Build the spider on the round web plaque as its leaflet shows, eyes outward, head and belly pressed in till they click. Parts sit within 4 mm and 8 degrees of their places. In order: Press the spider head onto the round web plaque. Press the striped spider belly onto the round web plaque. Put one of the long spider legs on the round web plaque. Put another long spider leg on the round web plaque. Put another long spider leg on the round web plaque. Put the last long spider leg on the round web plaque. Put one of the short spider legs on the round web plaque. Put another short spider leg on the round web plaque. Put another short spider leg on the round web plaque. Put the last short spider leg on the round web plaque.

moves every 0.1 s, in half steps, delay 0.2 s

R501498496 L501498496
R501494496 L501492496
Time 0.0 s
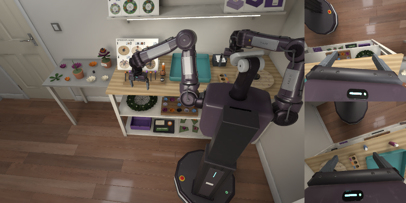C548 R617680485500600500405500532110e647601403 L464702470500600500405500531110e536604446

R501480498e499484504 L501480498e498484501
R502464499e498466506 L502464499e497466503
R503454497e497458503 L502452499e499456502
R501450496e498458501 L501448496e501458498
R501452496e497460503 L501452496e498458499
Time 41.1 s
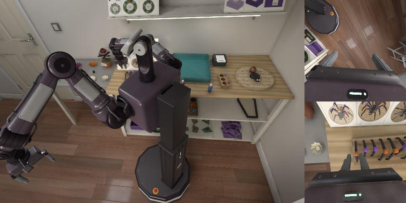C548 R419725564502596529600500491026e484643516 L362681319500600500434500425110e412583376

R511560507
R507554504
R504540499
R502520499
hold
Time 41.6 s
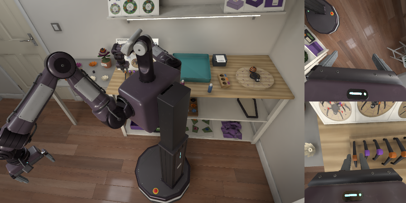C548 R420739565503596529600500491026e483651516 L362681319500600500434500425110e412583376

hold
R505498497500502500474
R504498499
hold
hold
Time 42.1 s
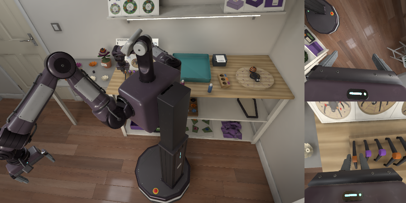C548 R420741565503596529600500490026e482651516 L362681319500600500434500425110e412583376

hold
hold
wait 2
R502486499
R502470499
R504450499
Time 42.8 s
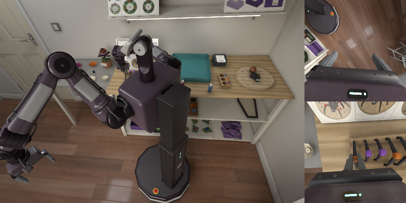C548 R420741565503596529600500490013e482651516 L362681319500600500434500425110e412583376

R506432500
R512410501e508446500
R524400504498496499500e521426499
R557418513494474498500e560434516
R586448519491452496500e599454526
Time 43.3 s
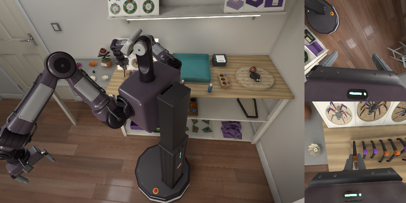C548 R421723565502596529600500491013e487637517 L362681319500600500434500425110e412583376

R598476522490436497500e609472527
R592494520490428497500e605492519
R584500518492432498500e592506514
R575500515494442500500
R555498510496458501500
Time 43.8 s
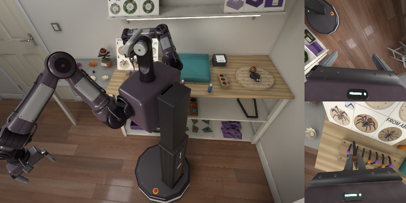C548 R444713570492598520590499543013e516631523 L363681319500600500434500425110e412583376

R536498505500476500500
R516498502500490500500
R506500500
hold
hold
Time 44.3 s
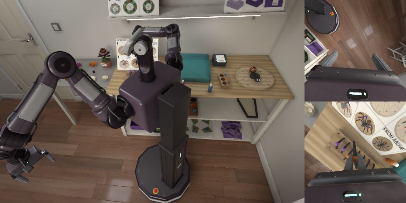C548 R454713573486598515575501566013e526632524 L362681319500600500434500425110e412583376

hold
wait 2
R501496498
hold
R501498498
hold
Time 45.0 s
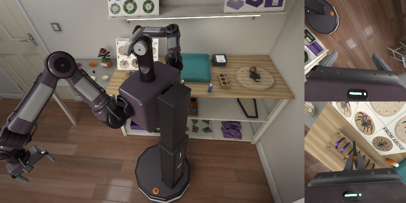C548 R454713573486598515576500566013e526632524 L362681319500600500434500425110e412583376

hold
B500498498
B499494491
B497488481
B495481470
B494474460
